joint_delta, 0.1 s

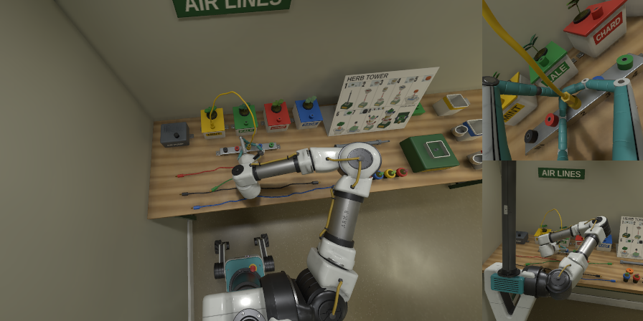R joints 130 28 -117 123 -147 86 91, 724 -92 51, 90 -12 -42, -43 -34 -84, 1, tips 0 -8 162, 6 3 165, -5 3 164. Torso joints 131. Base. Camera 315 -12 848, 35 -4 -93, -12 -99 0

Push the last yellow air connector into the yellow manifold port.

R500500500500501500500538t500482505i517513504m484511504 B500500500
